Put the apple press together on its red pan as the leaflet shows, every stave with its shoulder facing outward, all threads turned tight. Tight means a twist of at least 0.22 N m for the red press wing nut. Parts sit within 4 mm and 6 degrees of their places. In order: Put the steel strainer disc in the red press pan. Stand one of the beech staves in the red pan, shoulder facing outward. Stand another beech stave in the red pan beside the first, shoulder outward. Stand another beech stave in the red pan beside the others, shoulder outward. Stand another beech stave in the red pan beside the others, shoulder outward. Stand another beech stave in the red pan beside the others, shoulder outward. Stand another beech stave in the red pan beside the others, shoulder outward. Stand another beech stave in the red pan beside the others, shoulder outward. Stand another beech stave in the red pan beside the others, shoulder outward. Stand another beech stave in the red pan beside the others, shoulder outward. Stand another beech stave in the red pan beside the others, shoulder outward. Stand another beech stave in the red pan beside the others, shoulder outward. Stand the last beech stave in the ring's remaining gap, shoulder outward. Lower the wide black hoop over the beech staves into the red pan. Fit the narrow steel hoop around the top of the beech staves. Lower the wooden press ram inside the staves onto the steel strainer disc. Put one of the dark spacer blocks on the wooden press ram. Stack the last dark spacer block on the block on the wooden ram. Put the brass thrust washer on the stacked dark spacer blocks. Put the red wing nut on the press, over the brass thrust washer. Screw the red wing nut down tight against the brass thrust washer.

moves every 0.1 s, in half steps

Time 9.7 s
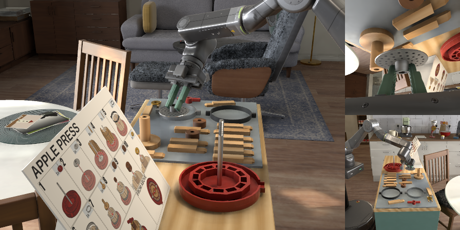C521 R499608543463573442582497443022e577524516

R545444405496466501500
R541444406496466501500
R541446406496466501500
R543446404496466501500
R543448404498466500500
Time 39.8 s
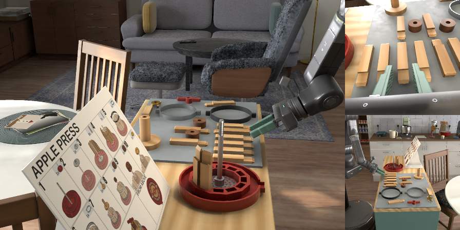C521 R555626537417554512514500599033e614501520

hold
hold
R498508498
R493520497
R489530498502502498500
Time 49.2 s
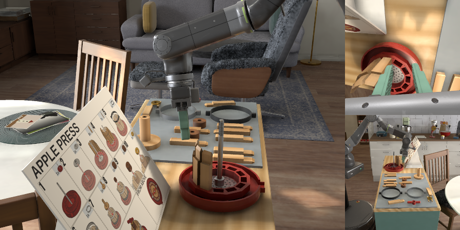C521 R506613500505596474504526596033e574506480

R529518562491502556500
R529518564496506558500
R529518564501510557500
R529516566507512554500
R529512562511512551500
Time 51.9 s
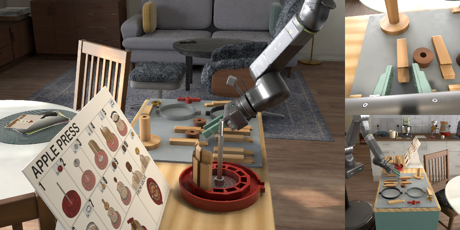C521 R521628542420559512515500599033e595506513

R490534500500500502500
R490532500
R494524501
R498512498
hold
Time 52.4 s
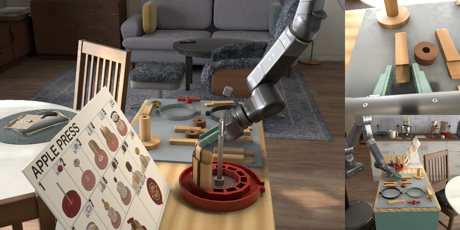C521 R518636542420558512515500599033e591512517

hold
hold
R502498500500500500467
hold
hold
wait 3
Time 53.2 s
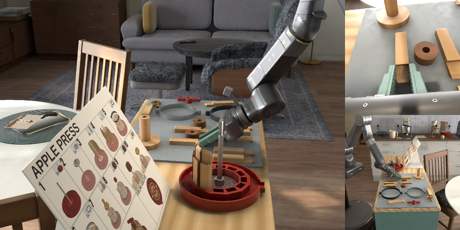C521 R518636543420558512515500599023e591512517

R502492498
R502478498
R501466492496500499500
R503462481491496493500
R499464472486494490500
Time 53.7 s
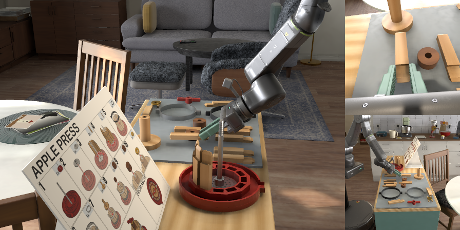C521 R519629540421561508513504599023e593507512

R495470468480492489500
R488478465476492488500
R484480464473492486500
R481482461473492482500
R483482458472494478500
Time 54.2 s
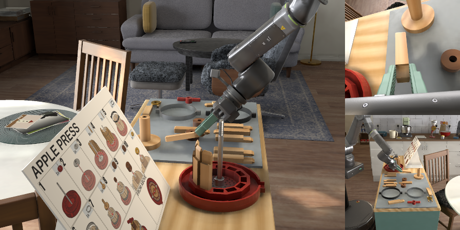C521 R515623530431571486508526596023e592502503

R482480456471496474500
R486478456473498470500
R488478453476500464500
R490474451481502459500
R489470449484504456500
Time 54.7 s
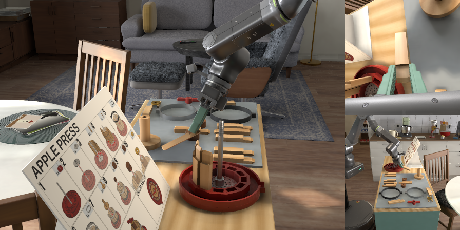C521 R511617518456584469519543588023e587501494

R489466447488506453500
R487466447491508449500
R485468448495508446500
R488472451497510446500
R492474455497510448500
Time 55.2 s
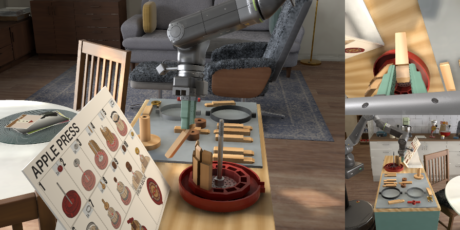C521 R507609504498594466545532584023e578504485

R499476458497510448500
R506476461497510448500
R510474464497510446500
R515472469499508445500
R520482472499506456500
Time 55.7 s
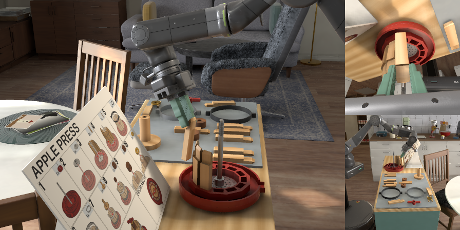C521 R508602495540584463561505579023e565516481

R524500476499502472500
R525512482497500484500
R524520484
R516516489
R509506494
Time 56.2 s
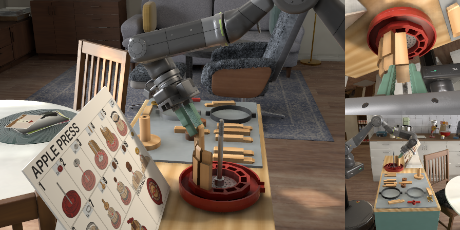C521 R513606490548579462562500578023e562519479

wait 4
R502498502
R505498503
hold
hold
hold
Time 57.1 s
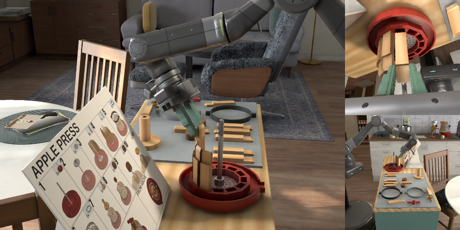C521 R514606491548579462562500578023e563518479

R502502500
R500506500
R500508500502502500500
R502508502
R504508501500500500500
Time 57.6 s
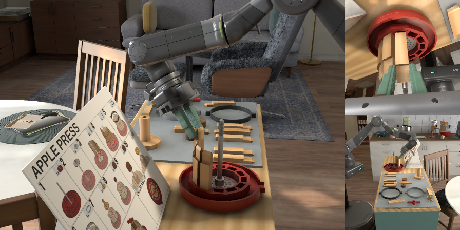C521 R513608491548579462563499578023e562519479

R504510501
R504510499
R504510499
R502510500
R502510502
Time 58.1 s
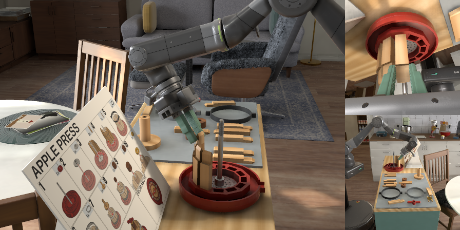C521 R513611491548579462563500578023e561521479

R502510502
R504510501
R504508499
hold
hold
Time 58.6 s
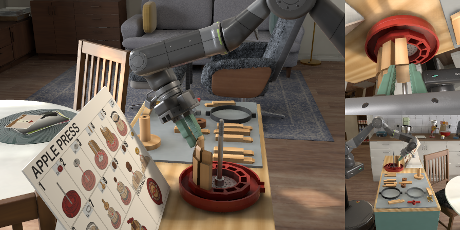C521 R513613491548579462562500578023e560521479

R502498502500500500510
hold
hold
hold
hold
hold
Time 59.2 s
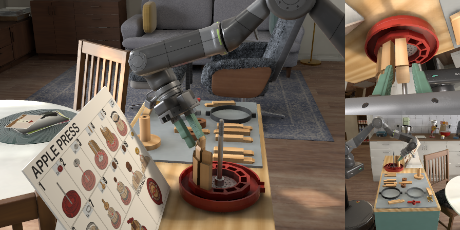C521 R513613491548579462563500578033e560522480

hold
R498492502
R493482507
R489478518501500506500
R489484528501498516500
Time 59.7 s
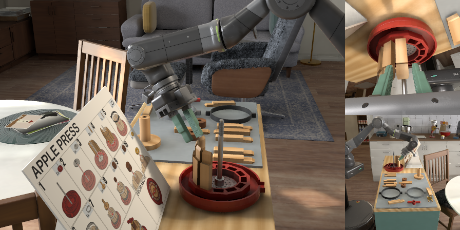C521 R511610494545581463562501578033e560521480

R494496546501494528500
R503510564501490542500
R509516576500488551500
R515516579501486555500
R518516580505486554500
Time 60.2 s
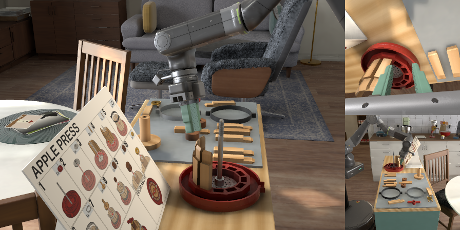C521 R512614512512593466548525584033e571512487

R520516582507488554500
R521516586509488553500
R523516589513490553500
R523516589519492552500
R525516589523492551500
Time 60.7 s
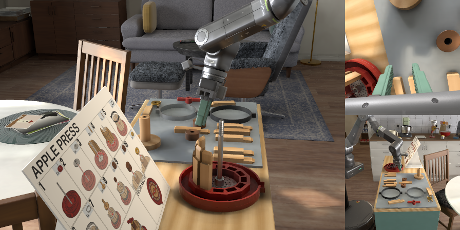C521 R518618535468592476525532592033e585504498

R524514585524492549500
R526512583528494544500
R523508577533498539500
R523506573534500535500
R520508568533502529500
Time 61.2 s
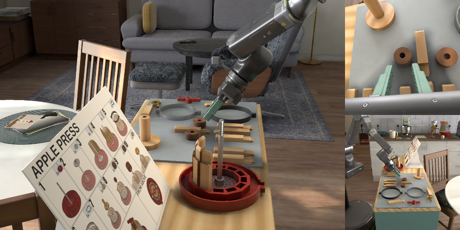C521 R524622557437577499513512598033e595503508

R517512564532506523500
R510516545523506514500
R501522520511502506500
R494516503
R498508498
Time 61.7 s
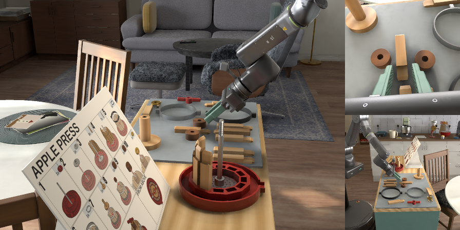C521 R525626565430571511515500599033e596506515

hold
hold
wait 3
R499496496
hold
R499498496
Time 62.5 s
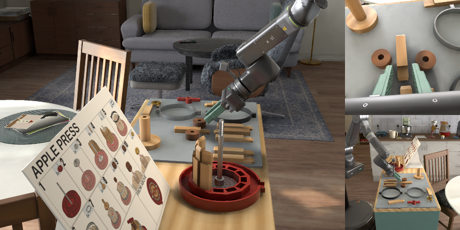C521 R524626565430571511515500599033e596506515

hold
hold
R498510498
R496520499498500500500
R492530499
R490534500
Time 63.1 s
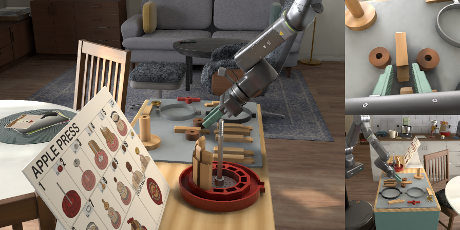C521 R523631565430571510515501599033e594509517

R491532497
R495524497
R498512498
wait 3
R502498498500500500467
hold
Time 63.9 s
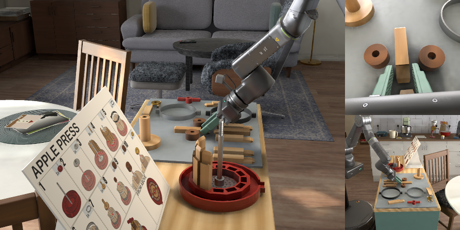C521 R522636565430571510515501599033e591513520

hold
hold
hold
hold
R502492500
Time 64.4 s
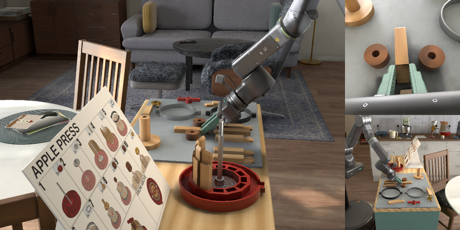C521 R522636565430571510515501599023e591513519

R502478500
R501462492496500499500
R499448480487502496500
R497446468476504492500
R497456458465506488500
